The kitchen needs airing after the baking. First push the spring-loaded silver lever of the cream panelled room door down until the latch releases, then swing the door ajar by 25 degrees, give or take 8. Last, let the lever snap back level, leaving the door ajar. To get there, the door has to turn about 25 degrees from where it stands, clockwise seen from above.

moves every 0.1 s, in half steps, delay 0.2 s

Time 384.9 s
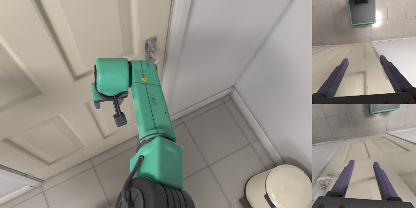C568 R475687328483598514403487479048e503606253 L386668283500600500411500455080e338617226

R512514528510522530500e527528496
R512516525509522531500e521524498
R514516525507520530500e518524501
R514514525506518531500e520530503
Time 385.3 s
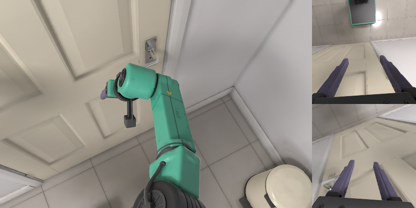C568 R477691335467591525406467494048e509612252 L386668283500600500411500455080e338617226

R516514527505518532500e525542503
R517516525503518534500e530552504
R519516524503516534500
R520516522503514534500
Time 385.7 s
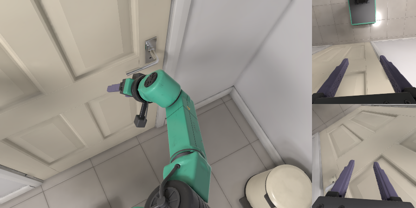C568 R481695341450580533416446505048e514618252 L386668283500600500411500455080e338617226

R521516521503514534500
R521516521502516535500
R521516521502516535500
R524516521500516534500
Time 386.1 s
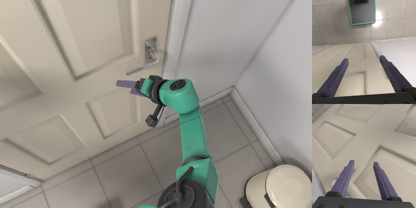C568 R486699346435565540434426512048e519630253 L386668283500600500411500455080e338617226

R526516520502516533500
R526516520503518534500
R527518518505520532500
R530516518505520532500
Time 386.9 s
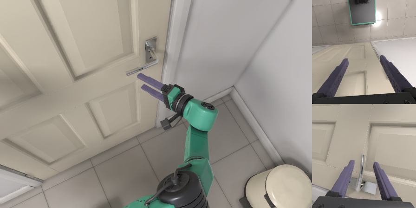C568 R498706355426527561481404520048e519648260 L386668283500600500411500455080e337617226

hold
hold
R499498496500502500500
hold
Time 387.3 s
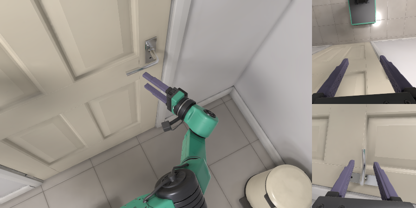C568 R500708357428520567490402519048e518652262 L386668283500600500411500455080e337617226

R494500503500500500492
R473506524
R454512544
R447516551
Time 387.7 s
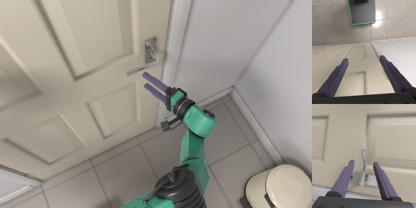C568 R500708357428520567490402519048e518652262 L386668283500600500411500455080e338617226

R450516549500502500500
R461510537
R473504524
R486500509
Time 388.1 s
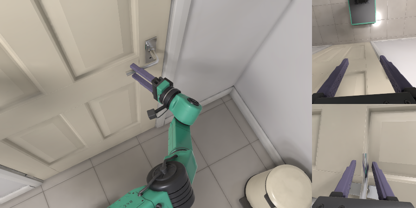C568 R489712369428520567491402519040e514660267 L386668283500600500411500455080e338617226

hold
hold
hold
hold
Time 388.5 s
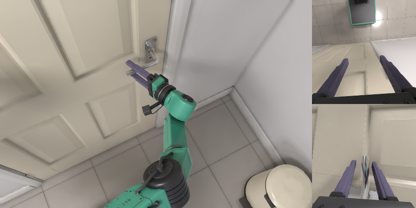C568 R486713371429520567491402519040e512662269 L386668283500600500411500455080e337617226

hold
R499496496
R499494493
hold
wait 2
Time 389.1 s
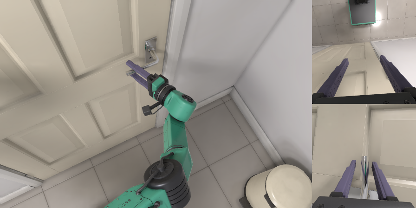C568 R486713371429520567491402519040e513662269 L386668283500600500411500455080e338617226

R499498499500500500460
hold
hold
hold
hold
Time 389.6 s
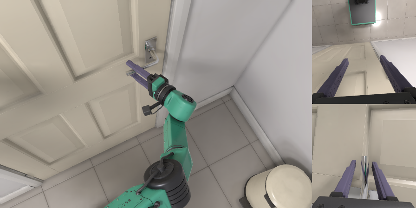C568 R486713371429520567491402519040e513662269 L386668283500600500411500455080e338617226

hold
hold
R499506496501500499500
R500514497504500490500
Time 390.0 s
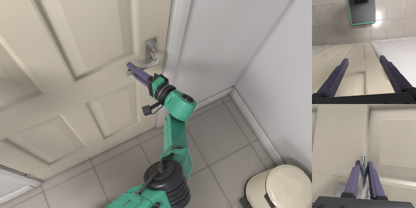C568 R486712371429520567490402518017e513662269 L386668283500600500411500455080e338617226

R500524497510500482500
R503530500511500474500
R506534500514502472500 L500500500
R507536501514502472500
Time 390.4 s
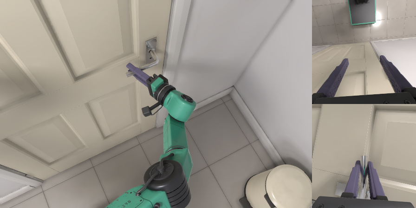C568 R487714371430523568481403513017e513662268 L386668283500600500411500455080e338617226

R509536503514502472500
R513534504514502472500
R514534506514502472500
R517534506514502472500
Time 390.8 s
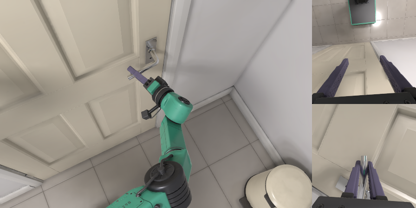C568 R488719372437530571459409502016e513661268 L386668283500600500411500455080e338617227

R517530506512502473500
R517526506510502479500
R516518496506502489500
R518512479500506497500
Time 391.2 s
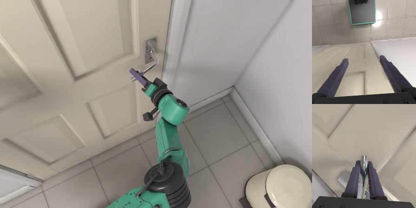C568 R491725373445536575439421492016e513661268 L385668282501600500411500455080e338617227

R525510457499510501500
R531508435497512503500
R535508416496514504500
R537508405496516504500
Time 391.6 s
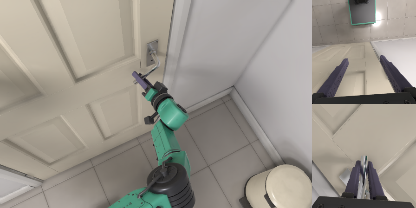C568 R493726370450536579433426491016e516657265 L385668283501600500411500455080e338617227

R536510401496518504500e515448465
R533510401494518506500e511454466
R527510401494518506500
R525512401494518506500
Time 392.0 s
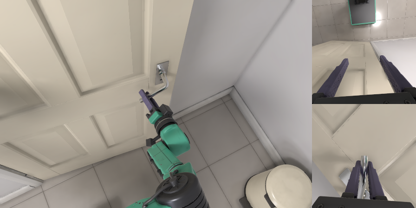C568 R500726351460535585432427499016e520644258 L385668282501600500411500455080e338617227

R522510401494516506500
R517510399496516507500
R513510404496516507500
R511510412496516507500
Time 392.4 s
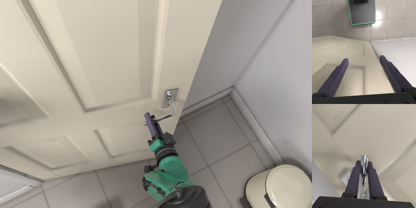C568 R504726330472536589432427508016e521634252 L385668283501600500411500455080e338617227

R508510429497512506500
R507510445497510506500
R504510462497508509500
R503510475497506509500
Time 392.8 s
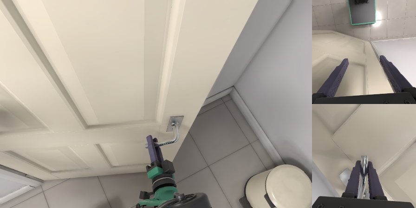C568 R506726311482536591434427516016e520630250 L385668282501600500411500455080e338617227

R503510486
R504510493
hold
hold
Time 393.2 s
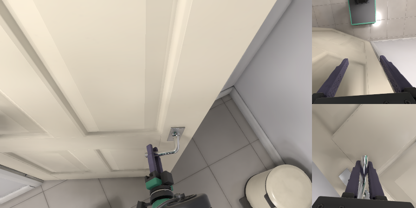C568 R506726305485536592435426518016e520630250 L385668283501600500411500455080e338617227

R494500497496500521540
R486490497495500537500
R483484497496500544500
R484480499499500544500
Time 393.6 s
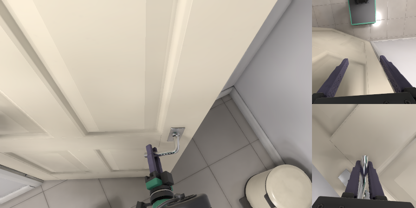C568 R505725305482535592440422518016e520630250 L385668283501600500411500455080e338617227

R484474499499500541500
R484470496498500540500
R486468494499500538500
R489468494500500540500
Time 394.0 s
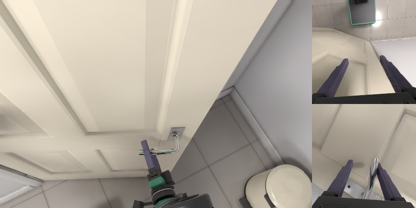C568 R502721305473530591466408520056e520628249 L386668283500600500411500455080e338617227

R493466493500500540500
R497466486499500535500
R504472459500500523500
R509478431
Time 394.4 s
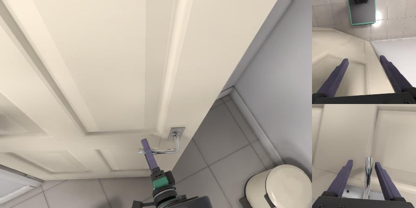C568 R500714304465522591493403521056e519626248 L386668283500600500411500455080e338617227

R513486412
R513494409
R513500424e509520503
R509500445
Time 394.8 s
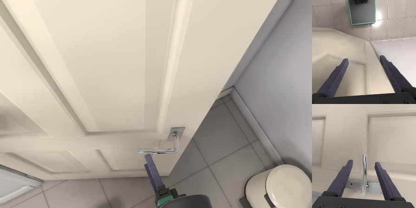C568 R502710290464520591500402522056e518624248 L386668283500600500411500455080e338617227

R504500470
hold
hold
R497498497
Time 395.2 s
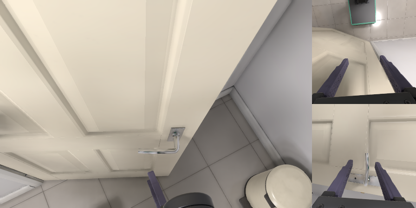C568 R504710281464520591500402521056e520628249 L386668283500600500411500455080e338617227

hold
hold
hold
hold
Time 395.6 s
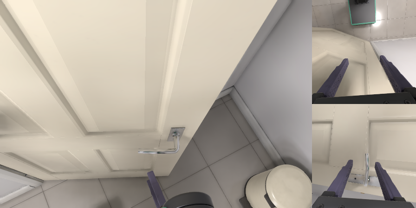C568 R504710281464520591500402521056e520628249 L386668283500600500411500455080e338617227

hold
hold
hold
hold
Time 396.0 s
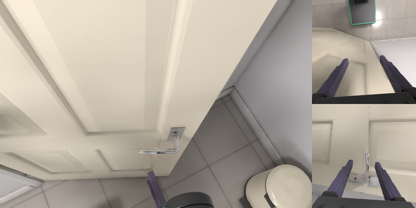C568 R504710281464520591500402521056e520628249 L386668283500600500411500455080e338617227

hold
hold
hold
hold
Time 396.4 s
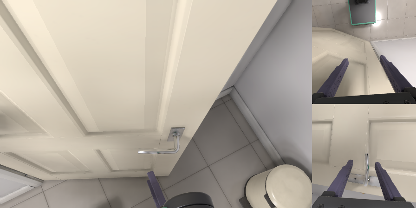C568 R504710281464520591500402521056e520628249 L386668283500600500411500455080e338617227

done
